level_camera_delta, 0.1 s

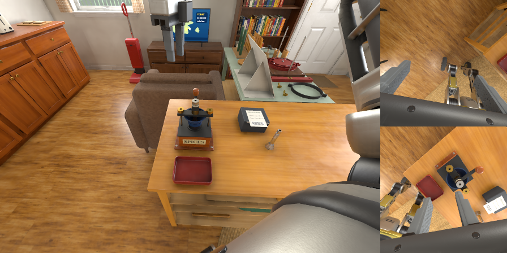R -40 149 430, 0 100 -1, 45 0 89, 40. L -426 124 127, 0 100 0, 89 0 45, 110. Base. Head -27 46. Camera 550, 0 72 70, 100 0 0

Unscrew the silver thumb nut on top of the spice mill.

R513509511501551500500 L500501500 B500500500
